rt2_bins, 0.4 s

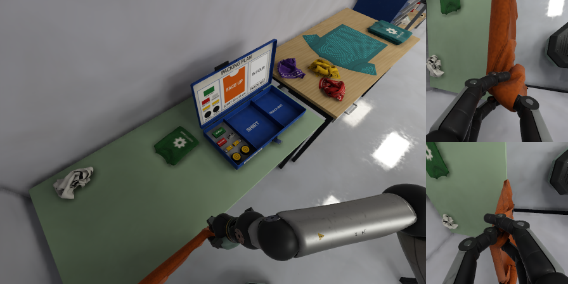R 625 -36 378, 30 20 -93, -95 2 -30, 0, tips 0 2 143, 23 -12 140, 0 18 150, -23 -6 142. L 627 305 385, 31 -25 -92, -95 -1 -31, 0, tips 0 0 141, 23 12 140, 0 -12 151, -23 12 140. Base. Camera 576 30 1053, 39 -35 -85, -64 -77 3

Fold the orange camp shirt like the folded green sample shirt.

0 128 128 98 128 128 128 255 128 128 128 128 128 128 128 128 128 128 128 128 128 128 99 128 128 128 255 128 128 128 128 128 128 128 128 128 128 128 128 128 128 128
